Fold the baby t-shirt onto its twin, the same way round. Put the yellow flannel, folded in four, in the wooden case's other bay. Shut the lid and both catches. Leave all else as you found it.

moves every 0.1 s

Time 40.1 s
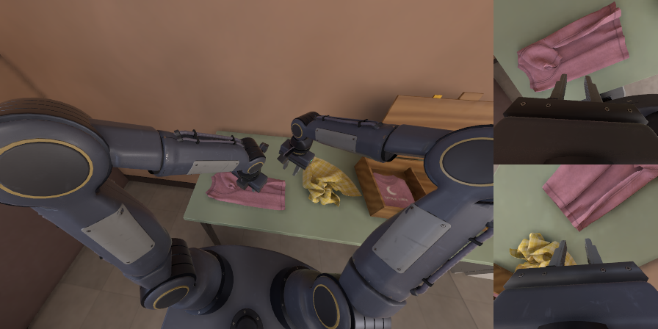C551 R542633347500600504425497566036e576541282 L503631328503598521580510440034e445529280

R495508504497484501500 L537510487499485497500
R495509503497484501500 L534511489500485496500e536502502
R495511502497483500500 L532513489500485496500
R495512502497483500500 L529514491499486496500
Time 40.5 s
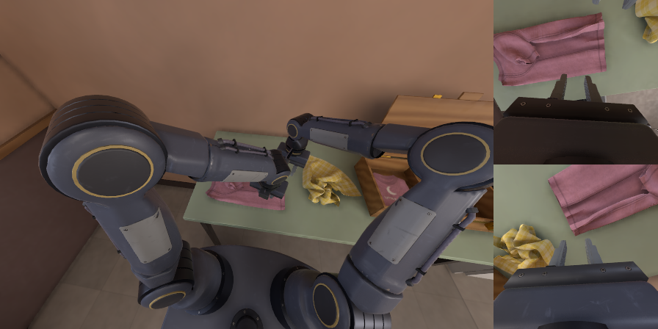C551 R540637349499600499412499548036e577545288 L516636324503598521590506458034e461530281

R495513501497484501500 L525515494499486497500
R495514500497485501500 L523516495500487497500
R495517499498487500500 L522518495500489497500
R495520498500489500500 L520520497500492497500
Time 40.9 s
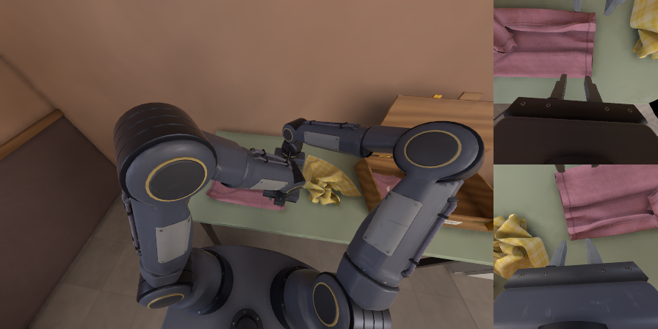C551 R538645349499600495403500525036e577549294 L528645321503598521597501477034e474533282

R495521497500491501500 L515521499500493498500
R497521497500492500500 L509521499500494499500
R498519497 L504519499500497499500
R498516498 L501516499
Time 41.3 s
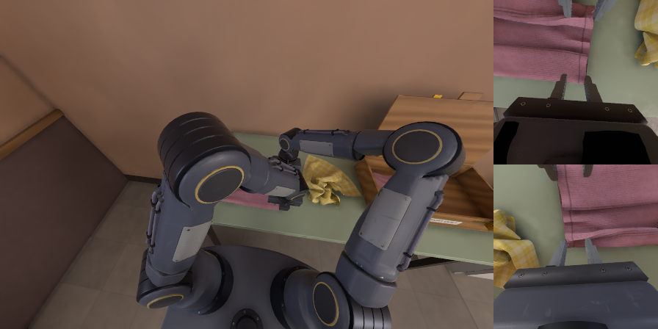C551 R537654348499600495401500516036e577553298 L532654321503598521599500484034e484537283

R498512498 L500512499
R499508499 L500508499
R499503499
L499500499
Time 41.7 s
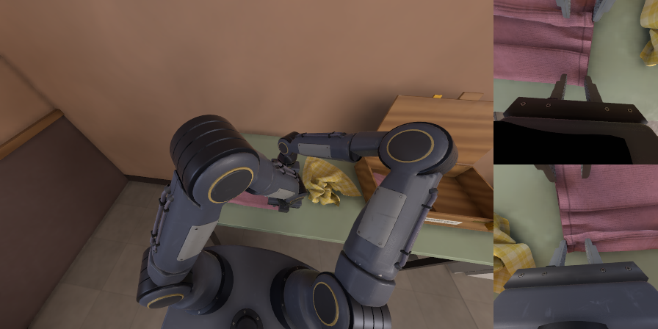C551 R536657348499600495401500517036e576554300 L532657321504598521599500484034e487539284

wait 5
R499499500
hold
hold
L499500499
hold
R499500499
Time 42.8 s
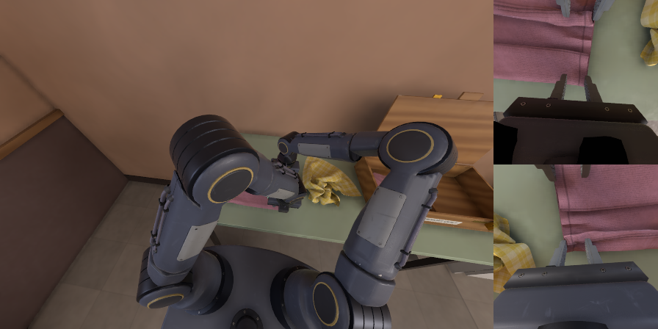C551 R536657348499600495401500517036e576554300 L532657321504598521599500484034e487539284

R499502499 L500501500
R500503499 L500502500
R500503499 L499503500
R500503499 L499503500
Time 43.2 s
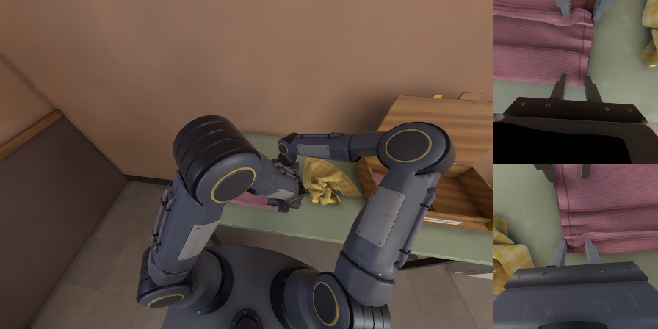C551 R536658348499600495401500517036e576555301 L532658321504598521599500484034e488539284

R499503499 L499502500
R499502499 L500502500
R499502499 L500502500
R499502499 L500502500
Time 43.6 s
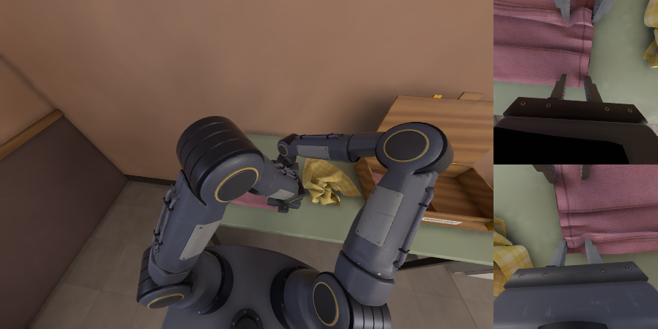C551 R536659348499600495401500517036e576555301 L532659322504598521599500484034e488540285

R499502499 L499502500
L499502500
hold
hold
R499502499500500501492 L499502500500500500494
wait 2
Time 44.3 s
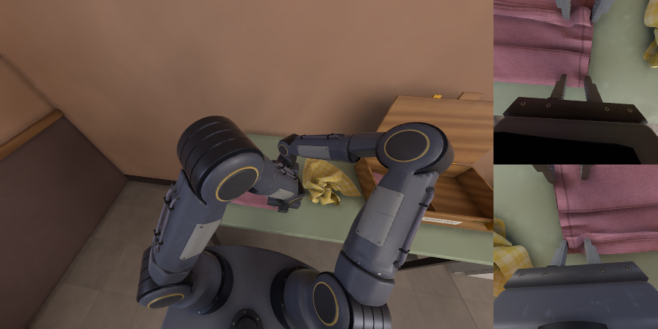C551 R536659348499600495401499517028e576555301 L532659322504598521599499484034e489540285

hold
hold
hold
R500502499500500500494 L498502499500500500494
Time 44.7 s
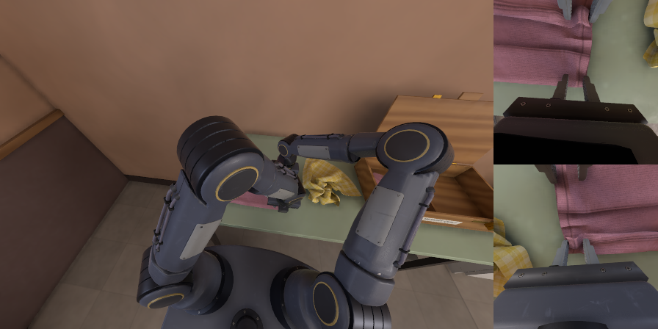C551 R536659348498600495401499517028e577555301 L532659322504598521599499484028e489540285

hold
R499502499
hold
R499502499499500500494 L498503500500500501493
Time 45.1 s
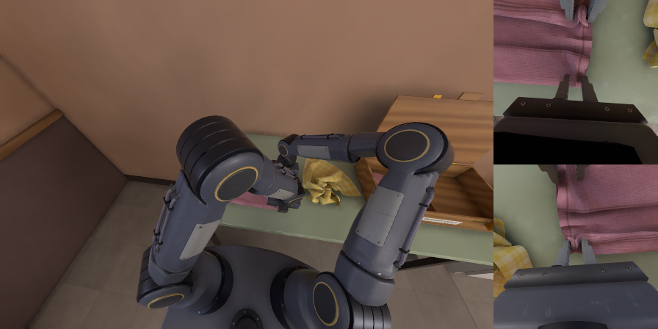C551 R536659348498600495401499517017e576555301 L532659322504598521599499484017e488540285

hold
hold
L498502499
R500502499500500499493 L498502499500499500494
R499503499
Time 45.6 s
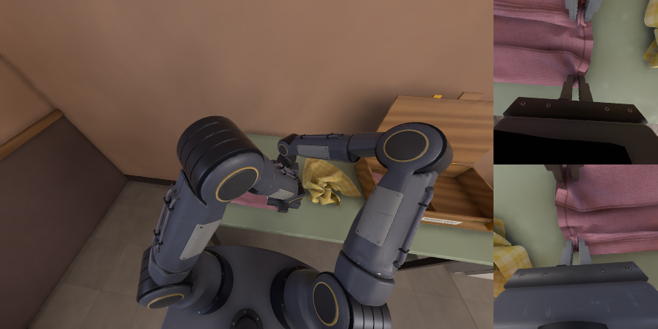C551 R536659349499600495401500517010e576555301 L532659322504598521599499484011e489540285

R499502499
hold
R500502499500499500497 L498503500500500500497
L498503500500500500497
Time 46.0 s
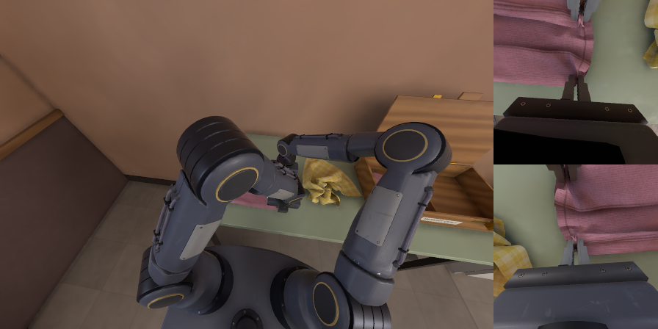C551 R536659349499600495401500516006e576556302 L532659322504598521599499484006e489540285

R500503499500500500500
L498502499
L498502499500500501495
R499502499
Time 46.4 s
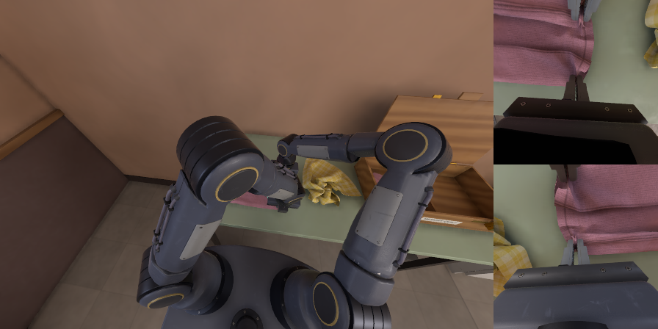C551 R536659349499600495401500516006e576556302 L532659322504598521599500484002e489540285

L498503500
hold
hold
L498502499
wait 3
L499503500
hold
hold
L498502500
R500503499
hold
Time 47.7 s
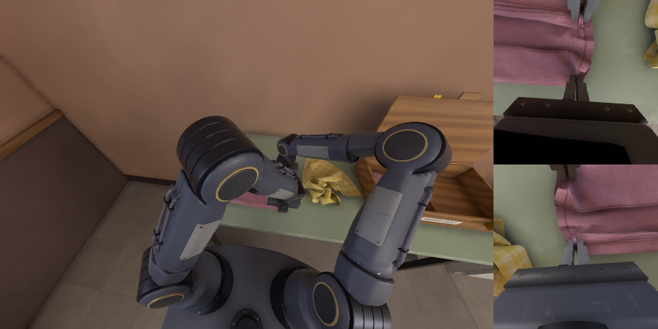C551 R536659349499600495401500516006e576556302 L532659322504598521599500484002e489540285

hold
R499502499
L498503499
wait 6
R500503499 L498502499
hold
R499502499 L499503500
hold
hold
L498502499
hold
hold
L498503500
hold
hold
R500503499 L498502499
hold
L499503500
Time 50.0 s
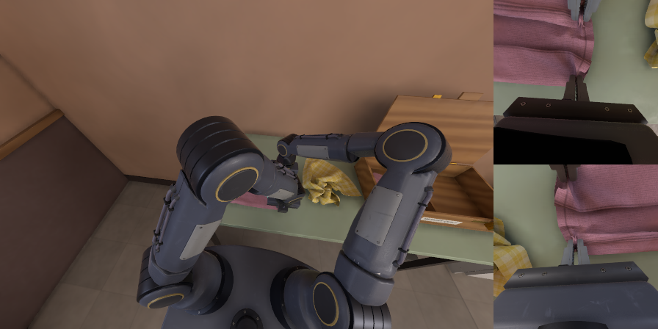C551 R536659349499600495401500516006e576556302 L532659322504598521599500484002e489540285

R500502499
hold
hold
R499503499 L498502499
hold
hold
R500502499 L498503500
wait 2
L499502499
hold
R499503499 L498503500
hold
R500502499
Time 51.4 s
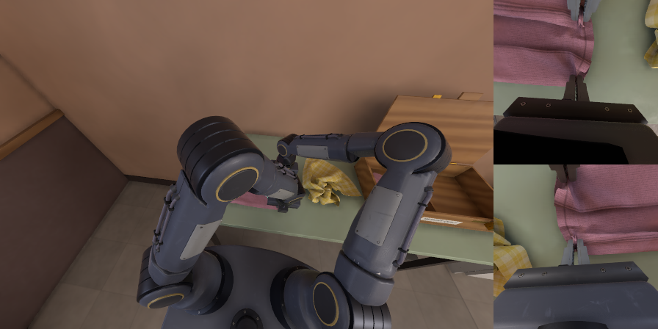C551 R536659349499600495401500516006e576556302 L532659322504598521599500484002e489540285

hold
L498502499
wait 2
R499500499 L498500499
R498496499 L496496499
R496491500 L494491500500501500500
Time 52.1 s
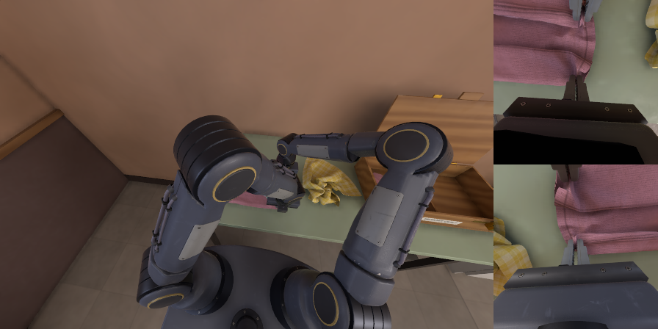C551 R535658348499600495401500516006e576555301 L531658322503598521599500484002e488539284

R493485500500501499500 L491485500500501499500
R488481501499500498495 L488481501499501498500
R484478502499500497500 L484479502499501497500
R481477503500500496500 L481477503499500497500
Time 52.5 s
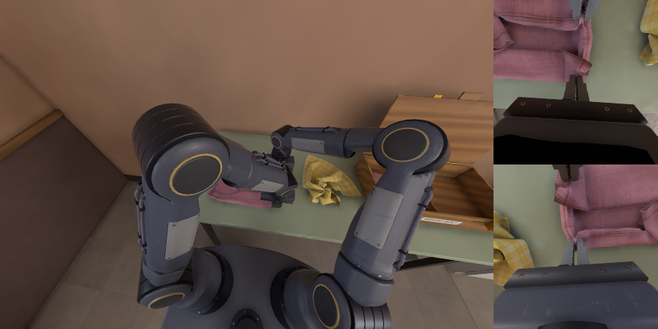C551 R530650349502600494401503517004e573553300 L525650323507598520598496482002e478535284

R479478503500500496500 L479478502500500497500
R477478503499499496500 L478478503500501496500
R477479503499500495500 L477479503499501495500
R477480503499500494500 L477480503499501495500
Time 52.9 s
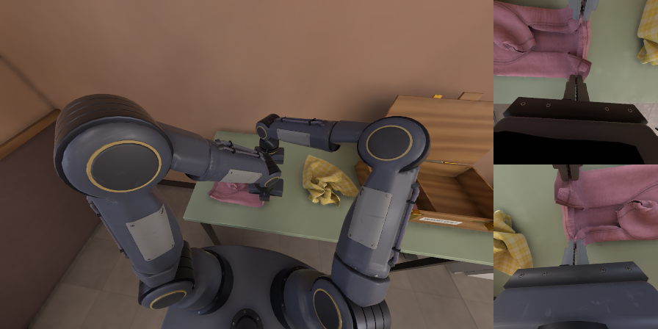C551 R521640351509599493402510516004e565552302 L516640325514597518598490482002e461531283

R475480503500500494500 L475480503499501495500
R474482504500499495500 L474482503499501495500
R475485504499499495500 L474485503499501495500
R475491503499500494500 L475491503500501494500
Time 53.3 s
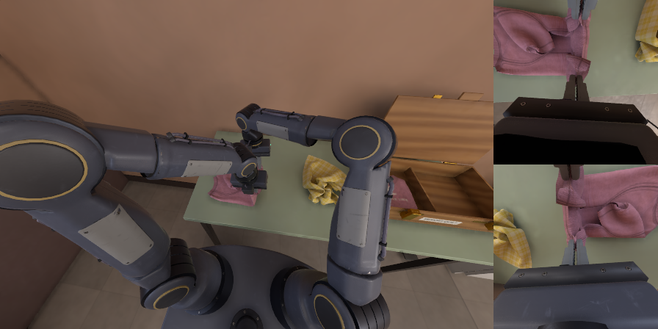C551 R510633353517598491403518515004e554553305 L505633327522596517596482480002e444529279

R474497503499500494500 L474497503500501494500
R473504504499500494500 L473503504499502495500
R473510504500500494500 L473509504499502495500
R473513504500499494500 L473513503499501494500
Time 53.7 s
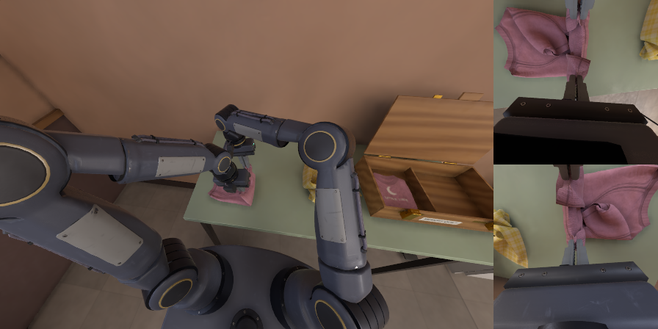C551 R498636356526596490405528515004e540559309 L493636329531594515594473478002e434530277

R474514504499499494500 L474514503499501494500
R477515503499500494500 L477515503500501495500
R479515503500500495500 L479515503500501495500
R480514502500499495500 L480514502500501495500
